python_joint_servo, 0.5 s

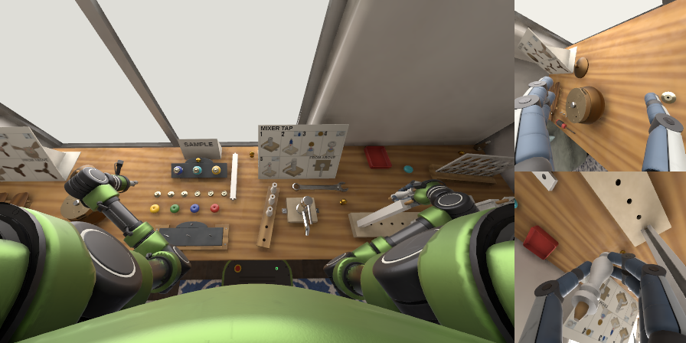R joints 61 2 118 31 -75 163, 413 -566 224, 29 7 -96, -79 58 -20, 20, tips 0 -18 145, 12 19 146, -12 19 146. L joints 48 4 115 18 -100 33, 481 590 225, 46 63 -63, 7 -73 -68, 126, tips 0 75 145, 12 -74 147, -12 -74 147. Torso joints 701. Base. Head 0 60. Camera 150 0 910, 47 0 -88, 0 -100 0
right.servo_j([1.067, 0.030, 2.067, 0.542, -1.305, 2.852])
right.gripper.move(0.020)
right.move_thumb(0.000, -0.018, 0.145)
right.move_index(0.012, 0.019, 0.146)
right.move_middle(-0.012, 0.019, 0.146)
left.servo_j([0.830, 0.065, 2.003, 0.317, -1.749, 0.581])
left.gripper.move(0.126)
left.move_thumb(0.000, 0.075, 0.145)
left.move_index(0.012, -0.074, 0.147)
left.move_middle(-0.012, -0.074, 0.147)
torso.move(0.701)
base.move(0.000, 0.000, 0.000)
head.move(0.002, 1.048)

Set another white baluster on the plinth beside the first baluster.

right.servo_j([1.186, 0.034, 1.773, 0.424, -0.905, 2.728])
right.gripper.move(0.006)
right.move_thumb(0.000, -0.011, 0.143)
right.move_index(0.012, 0.012, 0.144)
right.move_middle(-0.012, 0.013, 0.144)
left.servo_j([0.829, 0.065, 2.003, 0.316, -1.748, 0.582])
